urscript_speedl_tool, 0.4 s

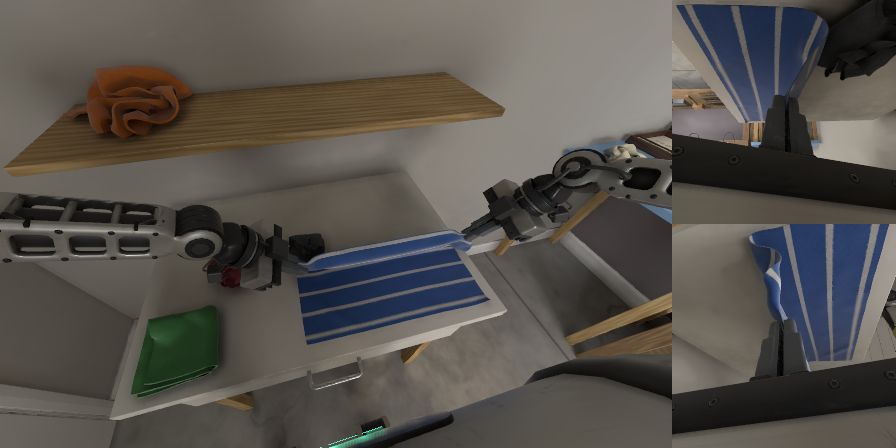R 299 415 336, -46 88 10, 15 19 -97, 2. L -72 425 255, 58 79 20, -10 -18 98, 2. Base. Head -14 49. Camera 1344, 0 75 66, 100 0 0

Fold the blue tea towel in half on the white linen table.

speedl(in_tool([0.019, 0.076, 0.022, 0.08, 0.01, 0.01]), a=5) # right
rq_move(255) # right
speedl(in_tool([0.009, -0.066, 0.027, -0.10, 0.00, -0.01]), a=5) # left
rq_move(254) # left
set_base([0.000, 0.000, 0.000])
set_head([0.00, 0.00])
